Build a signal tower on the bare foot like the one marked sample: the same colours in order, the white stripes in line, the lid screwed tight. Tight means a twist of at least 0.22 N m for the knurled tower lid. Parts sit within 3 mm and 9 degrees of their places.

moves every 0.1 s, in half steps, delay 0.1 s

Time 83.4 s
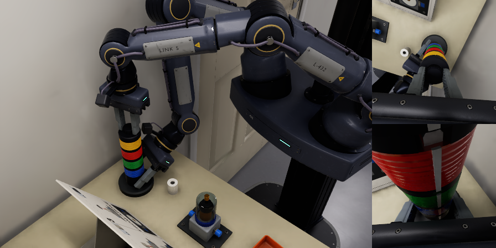C541 R459701414434564461449500586055e488588456 L462654416500600500415500552031e539581414

L502500502502624500500
L502500502502622500500
L502500500502626500500
L502500500500624500500
L504500499500624500500
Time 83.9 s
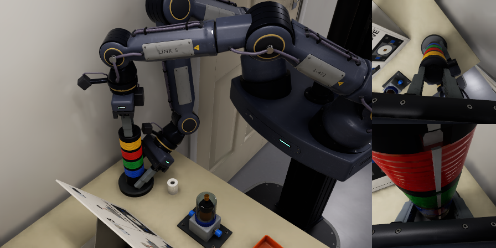C541 R459701414434564461449500586055e488588456 L462654416500600500507500600031e539582409

L504500499500622500500
L504500499500624500500
L504500499500626500500
L504500499500622500500
L504500499500624500500
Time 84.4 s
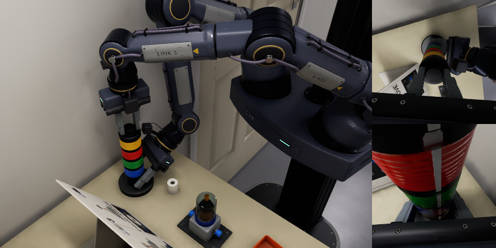C541 R459701414434564461449500586055e488588456 L462654416500600500592500539031e539583405

L502500498500624500500
L502500498500626500500
L502500498500624500500
L502500498500622500500
L502500498500620500500
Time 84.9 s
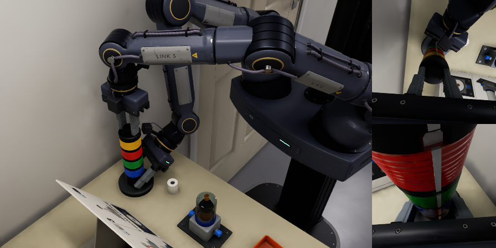C541 R459701414434564461449500586055e488588456 L462654416500600500569500428031e538585400

L502500498500610500500
L502500498500592500500
L502500498500556500500
hold
hold
